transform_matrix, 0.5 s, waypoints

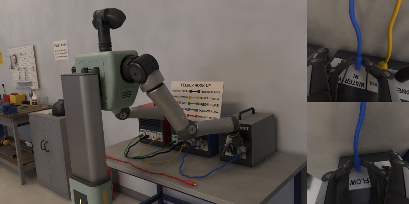R 636 -378 78, 38 7 -92, -1 100 7, 12, tips 0 -17 144, 23 79 145, 0 12 146, -23 77 145. L 638 -59 79, 34 -17 -92, 1 98 -17, 12, tips 0 17 144, 23 -77 145, 0 -13 146, -23 -77 145. Base. Camera -848 -1181 680, 71 69 -16, 69 -72 -7
right matrix: -0.924 -0.007 0.383 0.636 0.021 0.998 0.067 -0.378 -0.382 0.070 -0.922 0.078; gripper: 0.012; thumb: 0.000 -0.017 0.144; index: 0.023 0.079 0.145; middle: 0.000 0.012 0.146; ring: -0.023 0.077 0.145
left matrix: -0.939 0.011 0.343 0.638 -0.049 0.985 -0.166 -0.059 -0.340 -0.173 -0.924 0.079; gripper: 0.012; thumb: 0.000 0.017 0.144; index: 0.023 -0.077 0.145; middle: 0.000 -0.013 0.146; ring: -0.023 -0.077 0.145
base: 0.000 0.000 0.000

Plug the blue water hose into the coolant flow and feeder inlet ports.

right matrix: -0.923 -0.006 0.386 0.651 0.022 0.997 0.067 -0.378 -0.385 0.071 -0.920 0.079; gripper: 0.000; thumb: 0.000 0.007 0.132; index: 0.023 0.078 0.145; middle: 0.000 -0.025 0.123
left matrix: -0.939 0.012 0.345 0.652 -0.049 0.985 -0.168 -0.060 -0.342 -0.174 -0.923 0.080; gripper: 0.000; thumb: 0.000 -0.008 0.132; index: 0.023 -0.078 0.145; middle: 0.000 0.024 0.123
